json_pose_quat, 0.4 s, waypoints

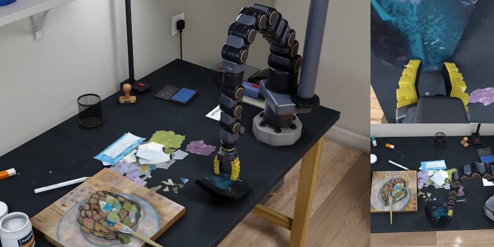R 236 211 20, 1 0 -100, 72 -70 1, 34. Camera 612 1446 1001, -17 -83 -53, -98 19 1
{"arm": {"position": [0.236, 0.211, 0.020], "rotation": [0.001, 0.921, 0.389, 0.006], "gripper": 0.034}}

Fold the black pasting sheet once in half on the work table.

{"arm": {"position": [0.235, 0.211, 0.013], "gripper": 0.029}}
